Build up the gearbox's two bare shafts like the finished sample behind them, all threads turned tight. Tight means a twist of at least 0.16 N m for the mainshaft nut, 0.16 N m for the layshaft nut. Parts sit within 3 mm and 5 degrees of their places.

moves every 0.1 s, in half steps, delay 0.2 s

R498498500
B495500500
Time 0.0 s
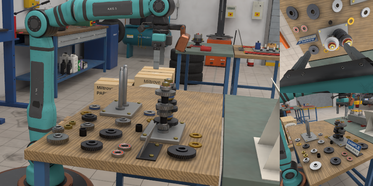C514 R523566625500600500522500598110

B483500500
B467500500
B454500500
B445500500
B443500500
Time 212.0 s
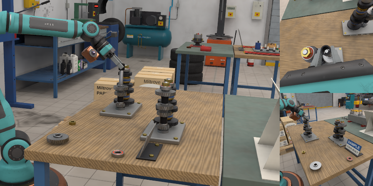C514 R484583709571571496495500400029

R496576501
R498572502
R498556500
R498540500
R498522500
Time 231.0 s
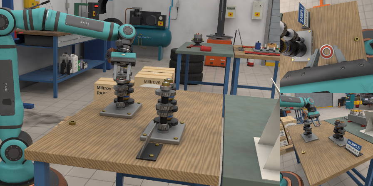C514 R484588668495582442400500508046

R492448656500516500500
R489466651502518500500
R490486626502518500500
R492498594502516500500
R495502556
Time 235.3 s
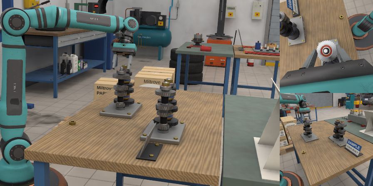C514 R482584707489586450402500520063

R424574412519478498500
R420598416517478498484
R414608418519480499500
R409608417522486499500
R404602413525490497500
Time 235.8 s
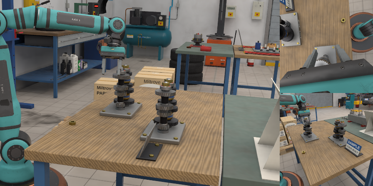C514 R470591690496593462400500509051

R402594412528494498500
R404586413529498497500
R406580417529500500500
R410572421528502500500
R414566425525502500500
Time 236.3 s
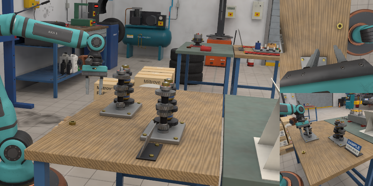C514 R450613671500598480400500501047

R422556432523502500500
R437544444519502501500
R456530459513502501500
R474518475508502500500
hold
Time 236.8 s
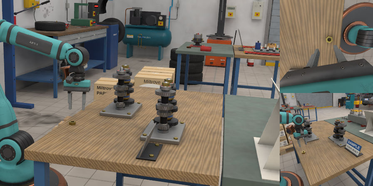C514 R435625657500600497400500502047

hold
hold
hold
hold
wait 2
R500498502
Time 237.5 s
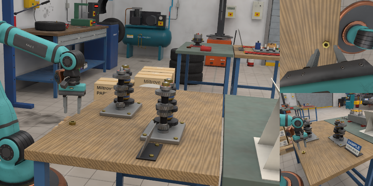C514 R433627655500600500400500503047

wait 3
R500514500
R500532500
R500550500500498500500
R500560500
R498552500
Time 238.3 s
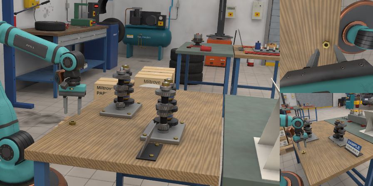C514 R433629655500600500400500503047

R498542500500500500500
R498524500
hold
R498504500
hold
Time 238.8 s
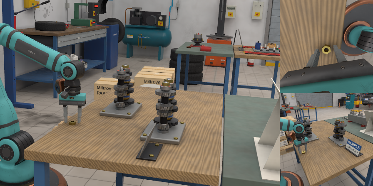C514 R433638655500600500400500502047

R500500500500500500467
hold
R500500500
hold
hold
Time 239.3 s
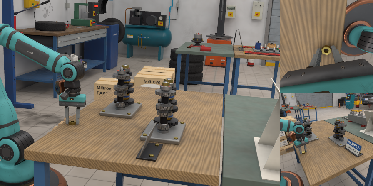C514 R433639655500600500400500502027

hold
R500482502500498500500
R504462508500494500500
R519430526500480500500
R537406547500464500500
R556392570500444500500
R571392587500428500500
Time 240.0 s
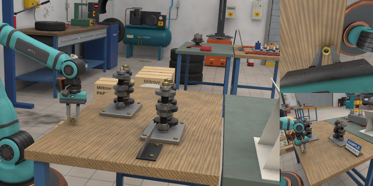C514 R434634656500600500400500499026

R581394598502418500500
R586396604502414500500
R585394604502412501500
R586392601503410499500
R584386595503410499500
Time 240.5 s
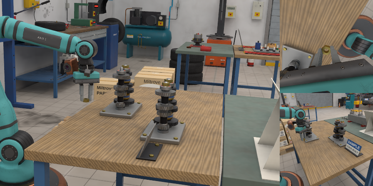C514 R449612674499600499414499450026

R584384593503410500500
R584382591500410500500
R586386591500410500500
R592402592500414500500
R593424591502420499500
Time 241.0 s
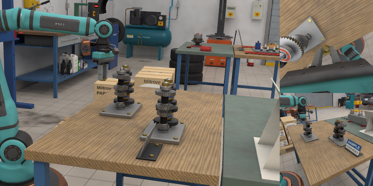C514 R464592691500600500452500412026

R581456577502438500500
R562482559502458500500
R537496535
R519500517500490498500
hold
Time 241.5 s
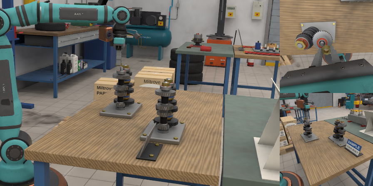C514 R481579708499600500501500400026

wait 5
R496498498
hold
hold
R496502498
R496508498
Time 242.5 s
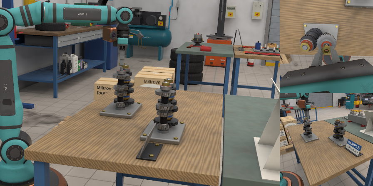C514 R483579709500600500504500400026

R496516498
R496520500
R496520500
R498516500
R498510500
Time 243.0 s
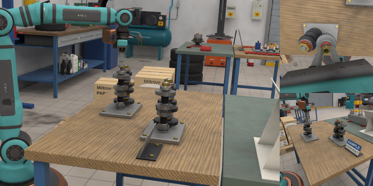C514 R483582709500600500504500400026

hold
hold
R496502498500530500500
R496502498500564500500
R496502498500602500500
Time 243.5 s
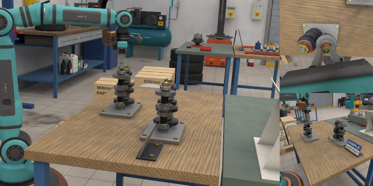C514 R483583709500600500501500400026

R498502498500628500500
R498502499500642500500
R497502499500650500500
R497502499500652500500
R497502500500654500500
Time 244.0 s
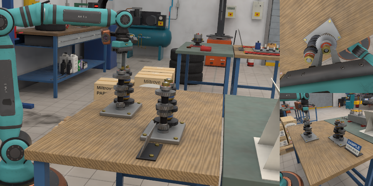C514 R483583709500600500436500423026

R498502499501654498500
R498502499501654498500
R498502500500654498500
R500502500500654498500
R499502498499654498500
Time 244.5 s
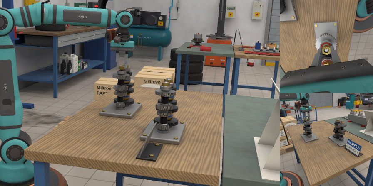C514 R483583709500600500403500525026

R499502498499654498500
R499502498499654498500
R498502499498654499500
R499502497498654499500
R499502498498654499500
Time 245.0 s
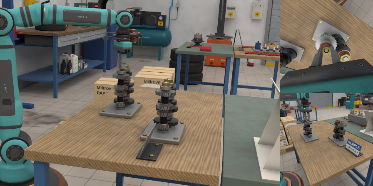C514 R483583709500600501472499596026

R498502498498654500500
R500502498498654500500
R499502498498654501500
R498502497498654501500
R497502497499654501500
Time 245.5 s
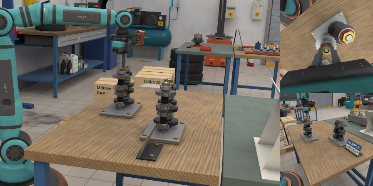C514 R483583709500600501569499573026

R498502496499654502500
R497502497499652502500
R498502498500652502500
R498502498500654502500
R498502498500652500500
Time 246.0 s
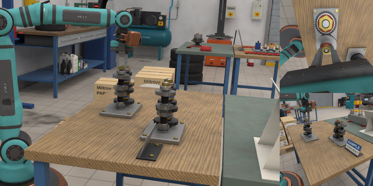C514 R483583709500600500599500489026

R497502497500636500500
R496502498500612500500
R497502497500574500500
hold
R496502498500518500500
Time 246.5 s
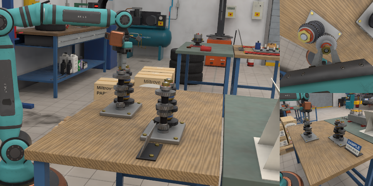C514 R483583709500600500552500415026

hold
hold
hold
R497502497500500500515
hold
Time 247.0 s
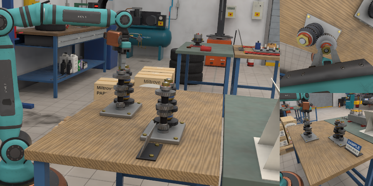C514 R483583709500600500541500409026

hold
hold
R498498499500496500500
R498498499500470500500
R498498499500436500500
R497498501500400500500
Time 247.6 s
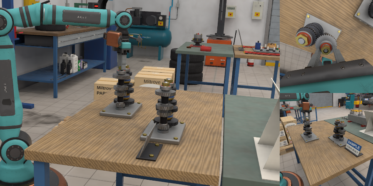C514 R483584708500600500542500409041

R497496501500372500500
R497498500500356500500
R497498500500350500500
R497498499500348500500
R498498501500346500500
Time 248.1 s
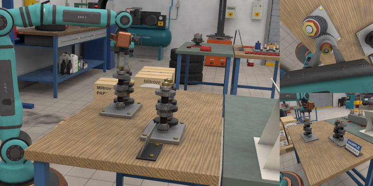C514 R483584709500600500592500462041

R498496500500346500500
R498498500500346500500
R498498499500346500500
R498498499502346501500
R499498499501346501500
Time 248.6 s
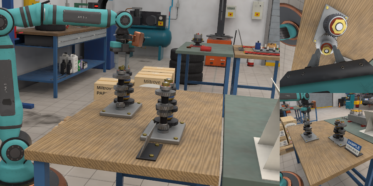C514 R483584709500600499580501560041

R499498498503346501500
R497498499502346499500
R498496498502346500500
R498496500500346500500
R498498500500346500500
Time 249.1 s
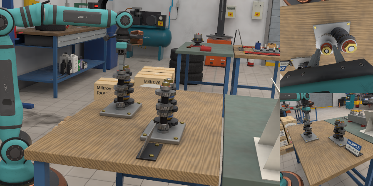C514 R483584709500600500488500599041

R498498499500346500500
R498498499502346501500
R497498500501346501500
R498498501501346502500
R498498501500346500500
